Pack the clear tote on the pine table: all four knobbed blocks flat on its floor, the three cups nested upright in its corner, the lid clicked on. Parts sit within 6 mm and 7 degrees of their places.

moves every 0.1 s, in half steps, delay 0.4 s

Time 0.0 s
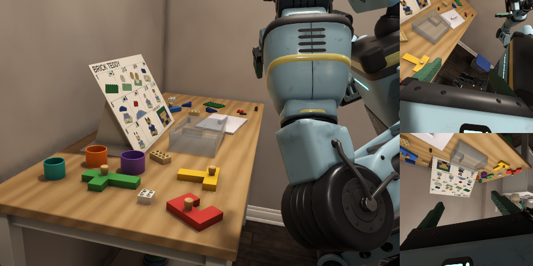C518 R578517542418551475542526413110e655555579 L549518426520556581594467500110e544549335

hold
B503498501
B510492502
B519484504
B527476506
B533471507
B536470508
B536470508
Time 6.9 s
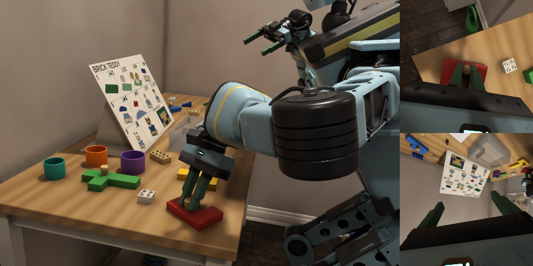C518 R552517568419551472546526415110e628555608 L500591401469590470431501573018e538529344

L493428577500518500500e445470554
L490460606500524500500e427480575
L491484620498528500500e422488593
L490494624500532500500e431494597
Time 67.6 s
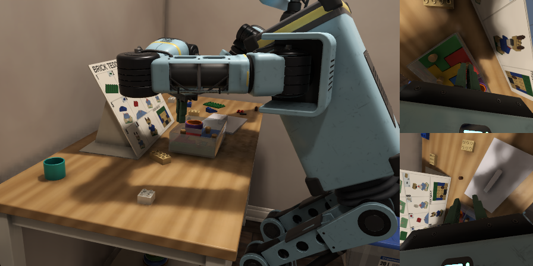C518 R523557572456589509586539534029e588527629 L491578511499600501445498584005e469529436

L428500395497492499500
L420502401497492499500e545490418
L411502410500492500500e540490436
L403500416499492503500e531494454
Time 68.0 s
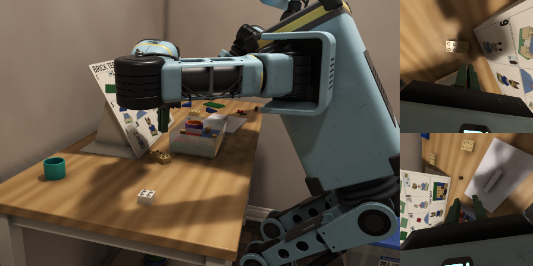C518 R523557572456589509586539534029e588527629 L479578486500600501441499581005e474528408

L397502426498492501500e515494477
L389500436498494501500
L384500445500494500500
L385502452500494500500
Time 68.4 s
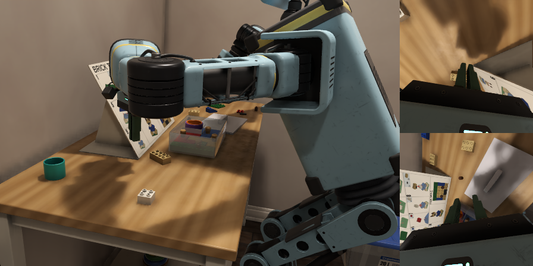C518 R523557572456589509586539534029e588526629 L459579461500600501435499576005e484526389

L393506459499494503500
L405508466499496503500
L433514477
L460518486
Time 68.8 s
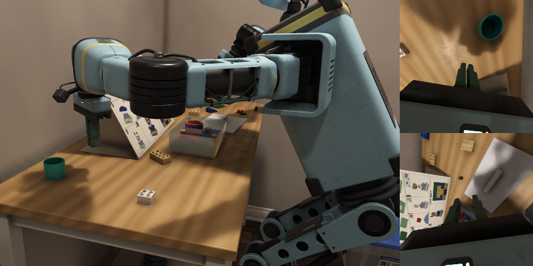C518 R523557572456589509586539534029e588527629 L438578449501600501432500573005e485526387

L480514496
L494506501
hold
hold
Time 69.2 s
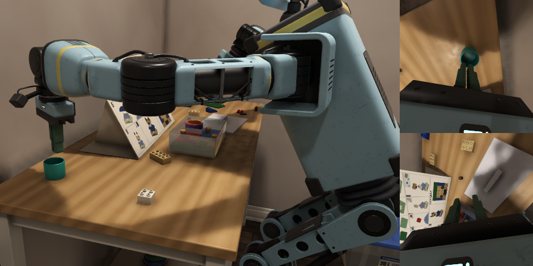C518 R522557572456590509586539534029e588527629 L417581441501600501430499571005e480527394

L501522502
L499542503498498501500
L499546503
L501538502500500500519
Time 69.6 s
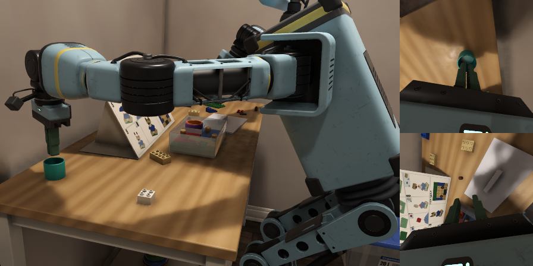C518 R523557572456590509586539534029e588527629 L415582440500600501430499571005e479528396

L501522502
hold
hold
hold
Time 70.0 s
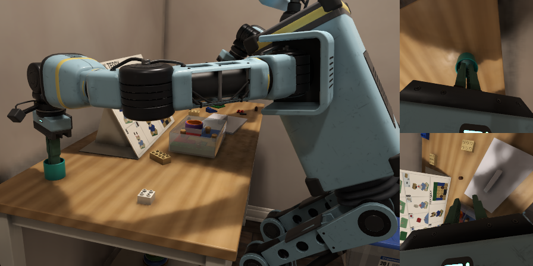C518 R522557572456590509586539534029e588527629 L415590441500600500429500571005e479530397

hold
L500474500
L506448504
L539438521
L577446540500502500500e516476470
L599456552500504500500e518478469
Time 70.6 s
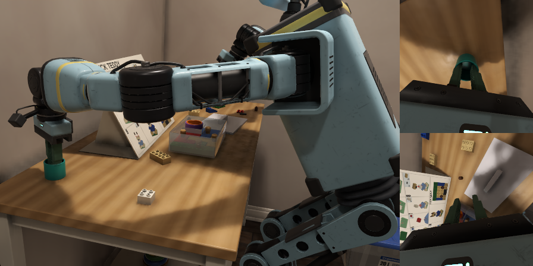C518 R523557572456590509586539534029e588527629 L416592441500600500430500571021e479531397

L608466556499506498500
L612470556499506498500
L611470559501506497500
L610472562501506497500
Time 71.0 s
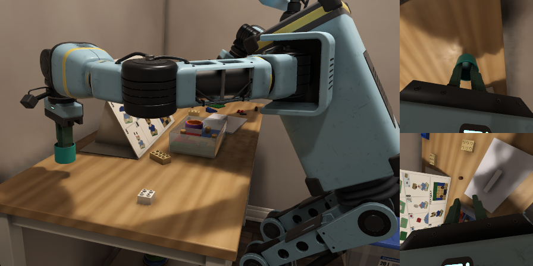C518 R522557572456590509586539534029e588527629 L421582444499600500430499571021e481527393

L609474567501506497500
L605476573501506497500e476490538
L598480581499506498500e466488554
L593486590499508498500e459490576
